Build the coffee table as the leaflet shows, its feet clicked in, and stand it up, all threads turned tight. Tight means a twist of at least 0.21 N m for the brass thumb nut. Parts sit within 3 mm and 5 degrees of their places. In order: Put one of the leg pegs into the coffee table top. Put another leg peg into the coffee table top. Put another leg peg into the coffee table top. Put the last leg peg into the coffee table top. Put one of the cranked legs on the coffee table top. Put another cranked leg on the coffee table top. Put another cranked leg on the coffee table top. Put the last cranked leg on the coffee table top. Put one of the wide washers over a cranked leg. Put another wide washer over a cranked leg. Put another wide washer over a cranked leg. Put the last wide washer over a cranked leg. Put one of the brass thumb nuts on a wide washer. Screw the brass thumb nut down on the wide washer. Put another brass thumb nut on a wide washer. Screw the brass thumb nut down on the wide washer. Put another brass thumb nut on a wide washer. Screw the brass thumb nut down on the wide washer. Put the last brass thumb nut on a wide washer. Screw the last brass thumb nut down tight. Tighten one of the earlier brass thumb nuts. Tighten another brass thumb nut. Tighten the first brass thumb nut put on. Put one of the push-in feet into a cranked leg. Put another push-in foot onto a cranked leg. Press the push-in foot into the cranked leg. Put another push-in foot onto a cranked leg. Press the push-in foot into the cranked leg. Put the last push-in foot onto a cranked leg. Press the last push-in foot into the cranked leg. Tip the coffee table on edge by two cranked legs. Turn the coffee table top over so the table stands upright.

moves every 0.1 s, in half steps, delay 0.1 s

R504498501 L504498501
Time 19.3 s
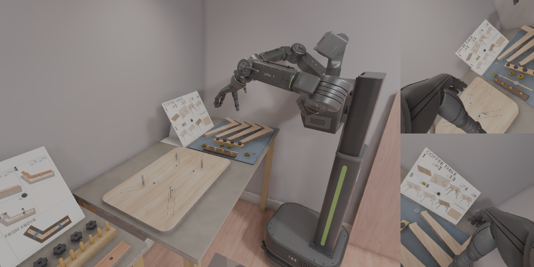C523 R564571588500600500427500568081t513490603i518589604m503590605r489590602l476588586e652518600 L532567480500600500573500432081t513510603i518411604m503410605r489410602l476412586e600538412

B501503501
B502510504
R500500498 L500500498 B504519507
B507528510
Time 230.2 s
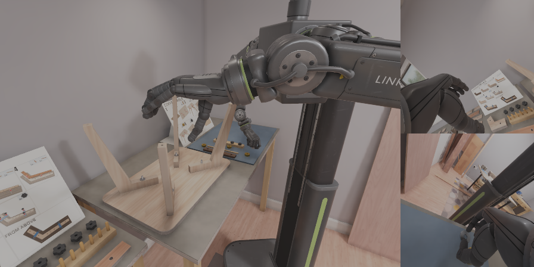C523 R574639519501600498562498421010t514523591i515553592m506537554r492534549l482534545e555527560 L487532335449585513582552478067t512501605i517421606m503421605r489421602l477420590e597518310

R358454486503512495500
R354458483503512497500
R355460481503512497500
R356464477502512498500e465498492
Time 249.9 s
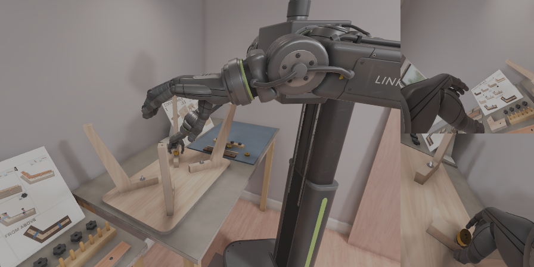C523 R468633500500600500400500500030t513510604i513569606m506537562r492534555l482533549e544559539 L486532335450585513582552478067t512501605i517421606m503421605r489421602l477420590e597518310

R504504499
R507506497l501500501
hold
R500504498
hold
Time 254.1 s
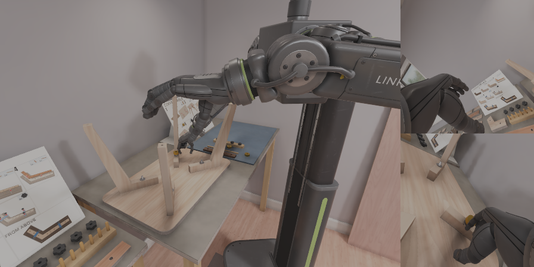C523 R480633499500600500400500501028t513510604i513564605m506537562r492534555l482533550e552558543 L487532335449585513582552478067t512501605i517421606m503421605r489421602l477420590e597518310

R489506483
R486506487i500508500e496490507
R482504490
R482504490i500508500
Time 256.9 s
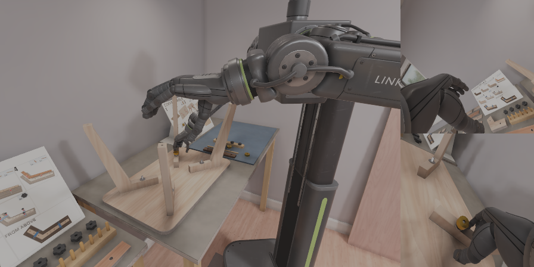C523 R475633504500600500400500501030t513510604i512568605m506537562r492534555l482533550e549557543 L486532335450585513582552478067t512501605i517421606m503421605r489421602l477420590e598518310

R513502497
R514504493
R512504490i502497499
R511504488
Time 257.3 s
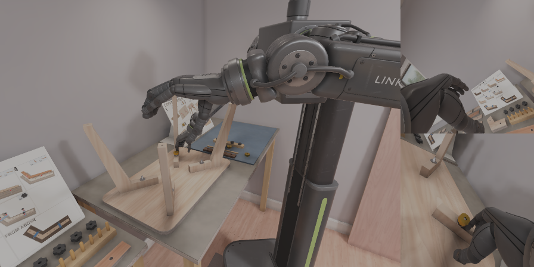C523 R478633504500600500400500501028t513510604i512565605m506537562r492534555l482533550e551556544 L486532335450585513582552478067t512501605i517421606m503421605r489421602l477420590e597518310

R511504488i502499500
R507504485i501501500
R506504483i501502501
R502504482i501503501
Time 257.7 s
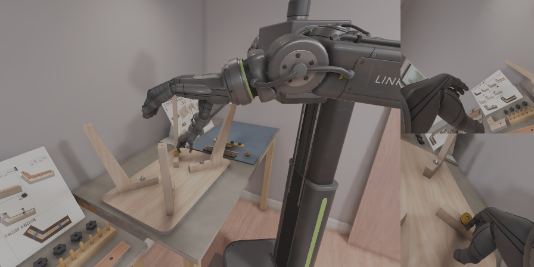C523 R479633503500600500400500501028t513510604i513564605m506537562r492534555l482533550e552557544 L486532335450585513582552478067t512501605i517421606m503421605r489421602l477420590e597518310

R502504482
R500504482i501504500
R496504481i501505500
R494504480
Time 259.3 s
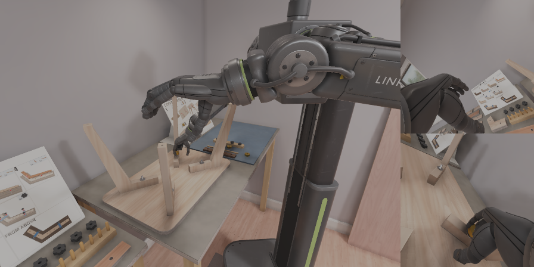C523 R475633495500600500400500500031t513510604i514571605m506537562r492534555l482533550e549561540 L486532334450585513582552478067t512501605i517421606m503421605r489421602l477420590e597518310

R484504509
R484504509i498501500
R485504511i498499500
R489502512i498498500
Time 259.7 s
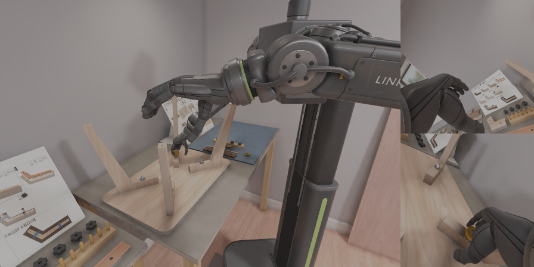C523 R473633497500600500400500500033t513510604i513573605m506537562r492534555l482533550e547560539 L486532335450585513582552478067t512501605i517421606m503421605r489421602l477420590e597518310

R493502515i498497500
R493504515i498496500
R495504515i499495500
R499504514i500494500
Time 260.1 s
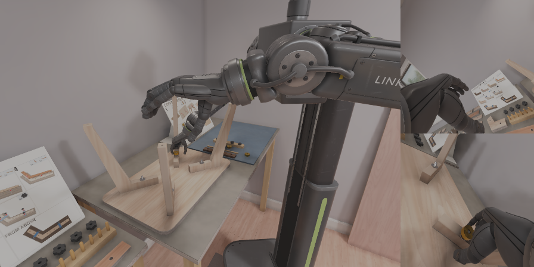C523 R472633499500600500400500500032t513510604i511573605m506537562r492534555l482533550e547559540 L486532335450585513582552478067t512501605i517421606m503421605r489421602l477420590e597518310

R501502515
R503502513i500494499
R506504511i500493499
R508504510i500493500
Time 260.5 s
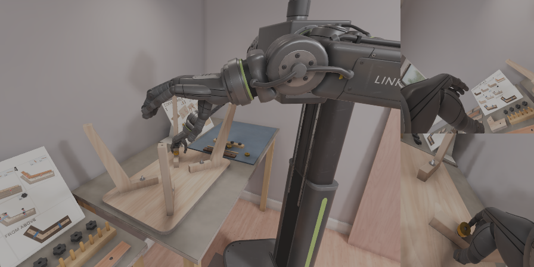C523 R472633502500600500400500500032t513510604i511571605m506537562r492534555l482533550e548559541 L486532335450585513582552478067t512501605i517421606m503421605r489421602l477420590e598518310

R510504508i501493500
R510502508
R511502504i502493500
R512504501i502493500
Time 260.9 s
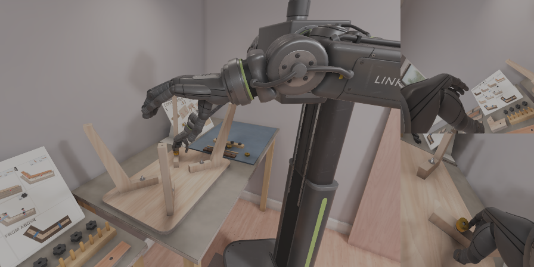C523 R474633504500600500400500501031t513510604i511569605m506537562r492534555l482533550e549558543 L486532335450585513582552478067t512501605i517421606m503421605r489421602l477420590e598518310

R513504499
R513504497
R513502495e514480519
R512502492
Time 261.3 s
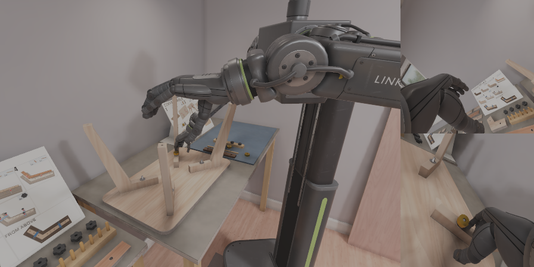C523 R476633504500600500400500501029t513510604i512567605m506537562r492534555l482533550e550557544 L486532335450585513582552478067t512501605i517421606m503421605r489421602l477420590e598518310

R510502490
R511504488i502498500
R511504488i502499500
R507504485i501501501
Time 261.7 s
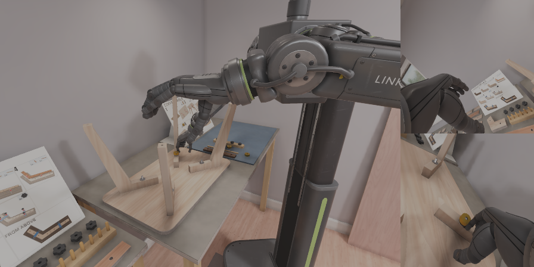C523 R479633503500600500400500501028t513510604i513564605m506537562r492534555l482533550e551556544 L486532335450585513582552478067t512501605i517421606m503421605r489421602l477420590e597518310

R504504482i501502501
R502504480i501502501
R502504482i501503500
R498504481i501504500
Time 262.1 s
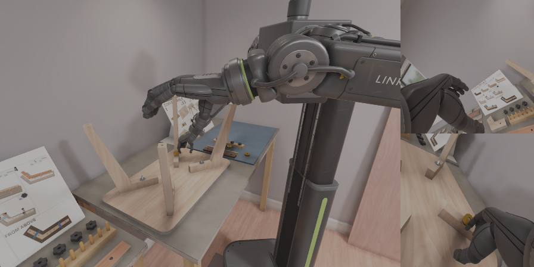C523 R480633501500600500400500501028t513510604i513565606m506537562r492534555l482533550e552557544 L487532335450585513582552478067t512501605i517421606m503421605r489421602l477420590e597518310

R496504483i501505500
R492504482i500505500
R492504482i500506500
R489504483i500507500
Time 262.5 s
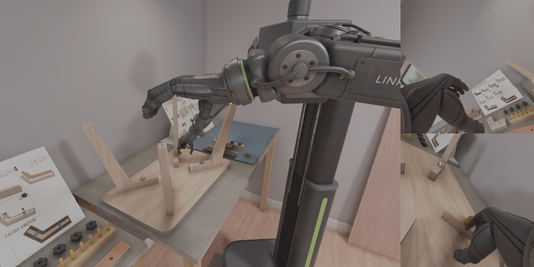C523 R480633498500600500400500501028t513510604i513565606m506537562r492534555l482533550e552558543 L487532335449585513582552478067t512501605i517421606m503421605r489421602l477420590e597518310

R486504487
R484504488i500507499
R482504490i500508499
R481504492i499508499
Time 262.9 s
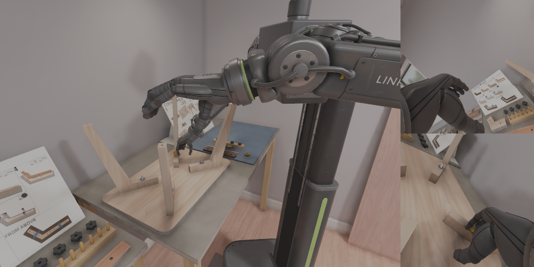C523 R479633496500600500400500500029t513510604i514566605m506537562r492534555l482533550e551559541 L487532335450585513582552478067t512501605i517421606m503421605r489421602l477420590e597518310

R480502496i499508500
R480502500i498508500
R481502502
R481504502
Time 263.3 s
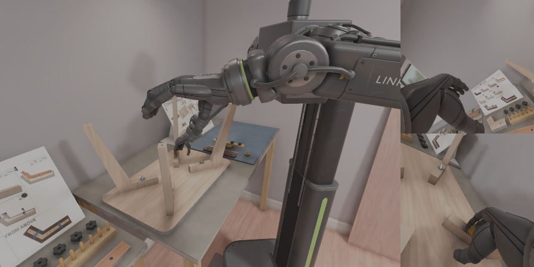C523 R476633495500600500400500500031t513510604i514570605m506537562r492534555l482533550e549560540 L486532334450585513582552478067t512501605i517421606m503421605r489421602l477420590e597518310

R483504504i498504500
R482504506
R484502509i498502500
R483502511i498500499
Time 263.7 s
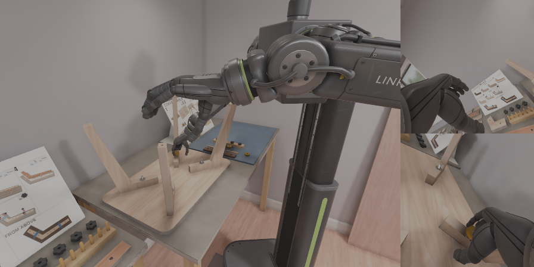C523 R474633496500600500400500500032t513510604i513573606m506537562r492534555l482533550e548560539 L486532335450585513582552478067t512501605i517421606m503421605r489421602l477420590e597518310

R487502512i498499499
R491504514i498498500
R493504515i498497500
R493504515i499496500
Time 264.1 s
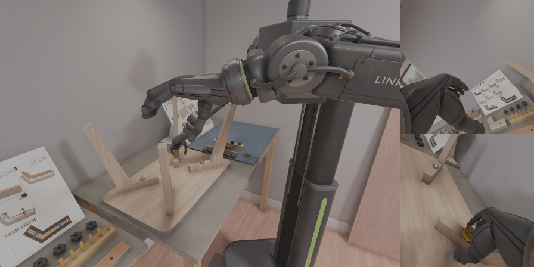C523 R472633498500600500400500500033t513510604i512574605m506537562r492534555l482533550e547560540 L486532335450585513582552478067t512501605i517421606m503421605r489421602l477420590e597518310

R497504516i499495500
R499502514i500494500
R501502515i500494500
R503502513i500493500
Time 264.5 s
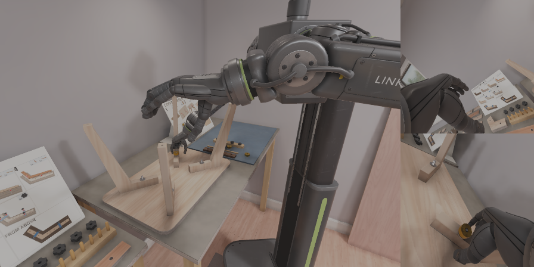C523 R472633501500600500400500500032t513510604i512572605m506537562r492534555l482533550e547559541 L486532335450585513582552478067t512501605i517421606m503421605r489421602l477420590e598518310

R506504511i500493500
R508504510i500493500
R510504508i501493500
R511504506i501493500
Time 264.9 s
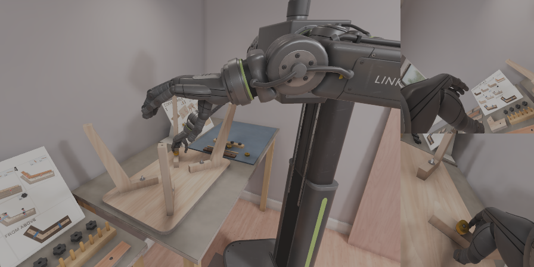C523 R473633503500600500400500500031t513510604i511570605m506537562r492534555l482533550e548558542 L486532335450585513582552478067t512501605i517421606m503421605r489421602l477420590e598518310

R514504503i502493500
R514504501i502493500
R515502499
R513502497
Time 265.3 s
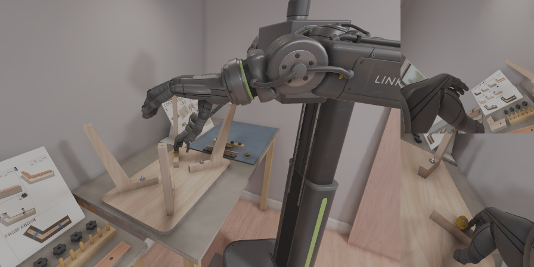C523 R476633504500600500400500501029t513510604i512567605m506537562r492534555l482533550e550557544 L486532335450585513582552478067t512501605i517421606m503421605r489421602l477420590e598518310

R512502492
R510504490i501497500
R510504490i501498500
R510504490i501500500
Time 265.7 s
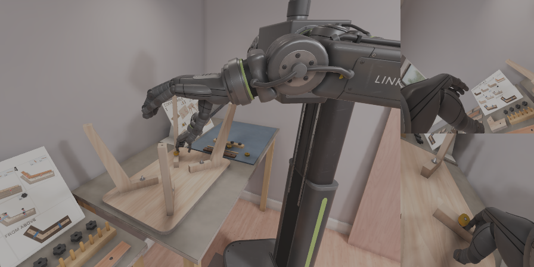C523 R478633504500600500400500501028t513510604i512565605m506537562r492534555l482533550e551557544 L486532335450585513582552478067t512501605i517421606m503421605r489421602l477420590e597518310

R509502488
R505502485i501502500
R501504484
R501504484i501503500
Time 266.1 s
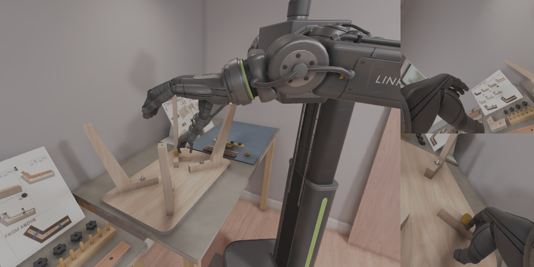C523 R480633501500600500400500501028t513510604i513565605m506537562r492534555l482533550e552557544 L487532335450585513582552478067t512501605i517421606m503421605r489421602l477420590e597518310

R499504484i501504500
R498504483i501505500
R494504482
R492504482i500506500
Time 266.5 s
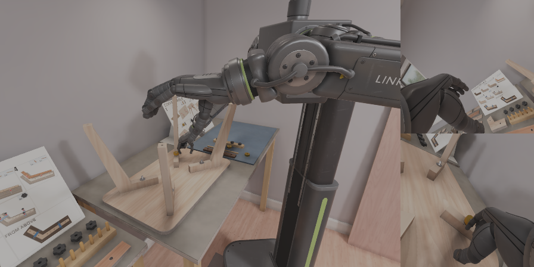C523 R480633499500600500400500501028t513510604i513565605m506537562r492534555l482533550e552558543 L487532335449585513582552478067t512501605i517421606m503421605r489421602l477420590e597518310

R491504484
R489504485i500507500
R486504489
R484504490i500507500e496490509
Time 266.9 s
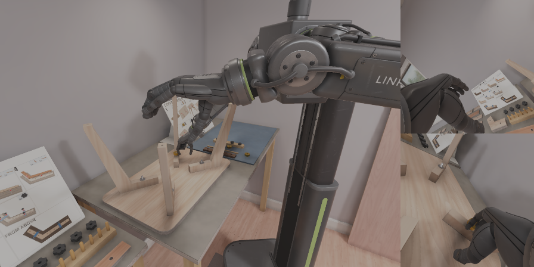C523 R479633497500600500400500500029t513510604i513566605m506537562r492534555l482533550e551560541 L487532335450585513582552478067t512501605i517421606m503421605r489421602l477420590e597518310

R481504492i499507500
R481504494i499508500
R480502496
R482502500i498508500
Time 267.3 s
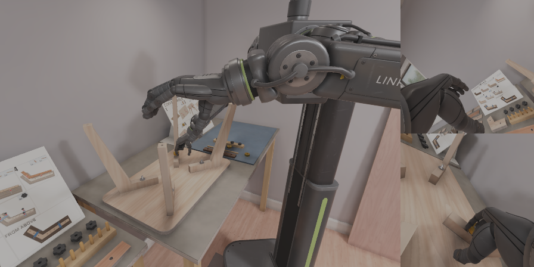C523 R477633495500600500400500500030t513510604i514568605m506537562r492534555l482533550e550560540 L487532334450585513582552478067t512501605i517421606m503421605r489421602l477420590e597518310

R481502502
R481504504i498505500
R482504506
R484504509i498502500
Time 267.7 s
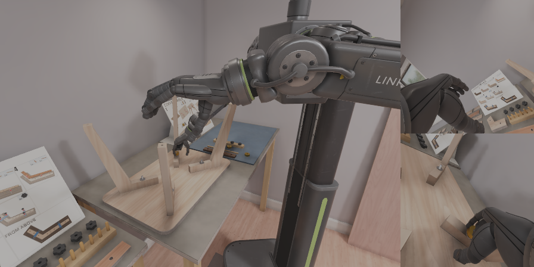C523 R475633495500600500400500500032t513510604i513572606m506537562r492534555l482533550e548560540 L486532335450585513582552478067t512501605i517421606m503421605r489421602l477420590e597518310

R485504511i498501500
R485504511i498499499
R485502511
R485502511i499497499
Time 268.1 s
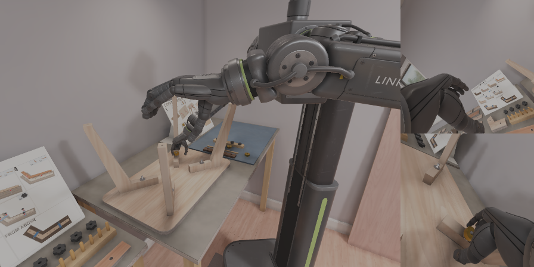C523 R473633497500600500400500500032t513510604i512573605m506537562r492534555l482533550e547560540 L486532335450585513582552478067t512501605i517421606m503421605r489421602l477420590e597518310

R485502511i499497500
R486504509i500496500
R486504507
R489504506i501498500
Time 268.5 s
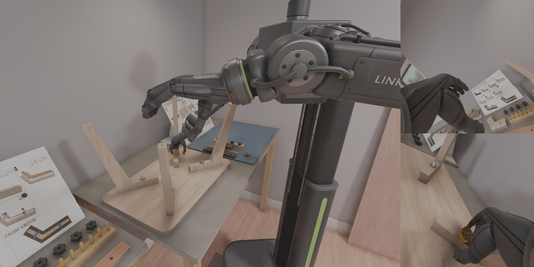C523 R471633499500600500400500500031t513510604i511570605m506537562r492534555l482533550e546560540 L486532335450585513582552478067t512501605i517421606m503421605r489421602l477420590e597518310

hold
hold
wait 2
R500502500
R503502503
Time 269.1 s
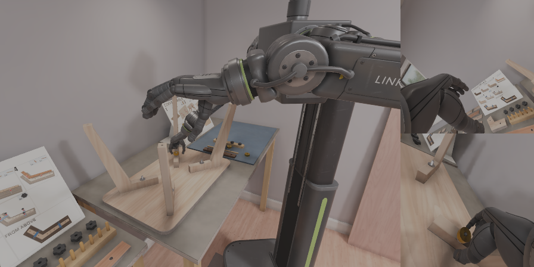C523 R470633500500600500400500500030t513510604i512568605m506537562r492534555l482533550e545559540 L486532335450585513582552478067t512501605i517421606m503421605r489421602l477420590e597518310

R507504506
R509504508
R509504508
R509502508
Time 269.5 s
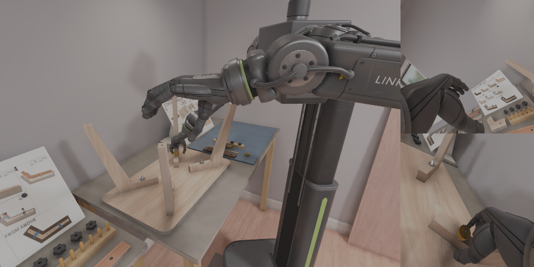C523 R471633501500600500400500500031t513510604i512569605m506537562r492534555l482533550e546559541 L486532335450585513582552478067t512501605i517421606m503421605r489421602l477420590e597518310

R509502508
R511502506
R511504506
R511504506i501496500
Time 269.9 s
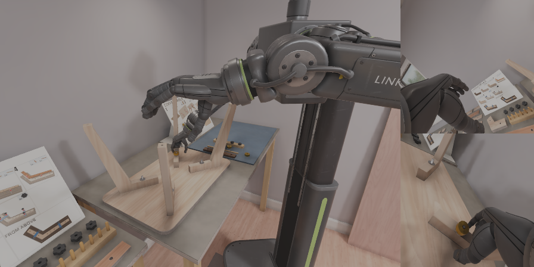C523 R473633502500600500400500501032t513510604i512571605m506537562r492534555l482533550e548558542 L486532335450585513582552478067t512501605i517421606m503421605r489421602l477420590e597518310

R511504504i501495501
R512504503i502494501
R513504499i501493500
R513504497i501493500
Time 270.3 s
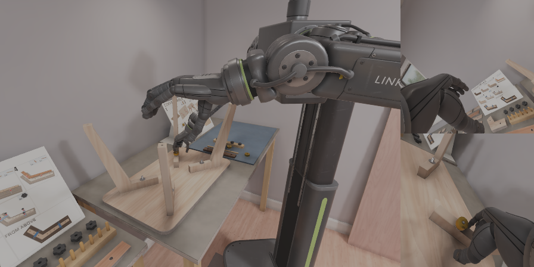C523 R475633504500600500400500501032t513510604i512571606m506537562r492534555l482533550e550557544 L486532335450585513582552478067t512501605i517421606m503421605r489421602l477420590e597518310

R513504495i501493500
R512502492i502494500
R510502490
R511502488
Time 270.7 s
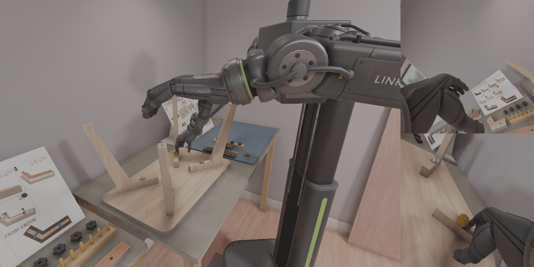C523 R478633504500600500400500501029t513510604i513567605m506537562r492534555l482533550e551557544 L486532335450585513582552478067t512501605i517421606m503421605r489421602l477420590e597518310

R509502486
R505504485i501499500
R501504484i501501500
R501504484i500503500
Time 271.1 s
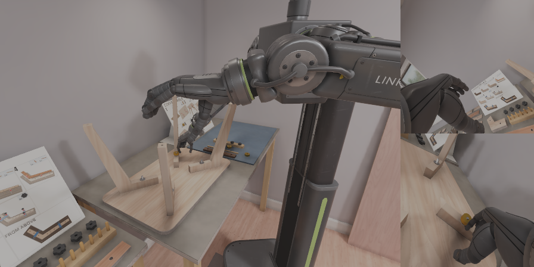C523 R479633502500600500400500501028t513510604i514564605m506537562r492534555l482533550e552557544 L487532335450585513582552478067t512501605i517421606m503421605r489421602l477420590e597518310

R501502484i499504500
R499502484i499505500
R495504485i499505500
R493504484i500505500
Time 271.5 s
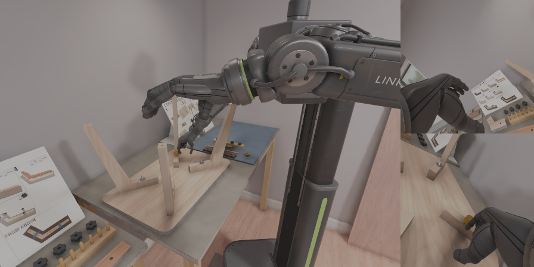C523 R480633500500600500400500501028t513510604i513565605m506537562r492534555l482533550e552558543 L487532335450585513582552478067t512501605i517421606m503421605r489421602l477420590e597518310

R491504484i500506500
R489504483
R486504487i501507500
R484504488
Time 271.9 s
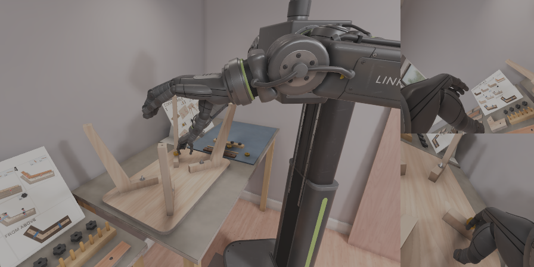C523 R479633497500600500400500501029t513510604i512566605m506537562r492534555l482533550e551560541 L487532335450585513582552478067t512501605i517421606m503421605r489421602l477420590e597518310

R482504490i501507500
R481504492i500508500
R480504496
R480504500i499508500
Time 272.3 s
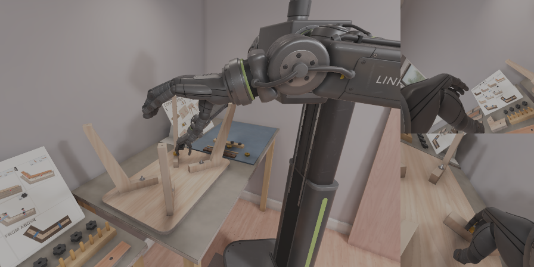C523 R477633495500600500400500500030t513510604i514569605m506537562r492534555l482533550e550561540 L487532335450585513582552478067t512501605i517421606m503421605r489421602l477420590e597518310

R482504500
R483502502i498504500
R485502505
R484502509i498503500
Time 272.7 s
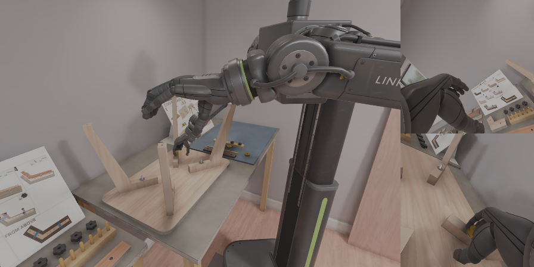C523 R475633495500600500400500500031t513510604i514571606m506537562r492534555l482533550e549561539 L486532334450585513582552478067t512501605i517421606m503421605r489421602l477420590e597518310

R483504511
R483504513i497504499
R498502498500500500500
Ri496504499
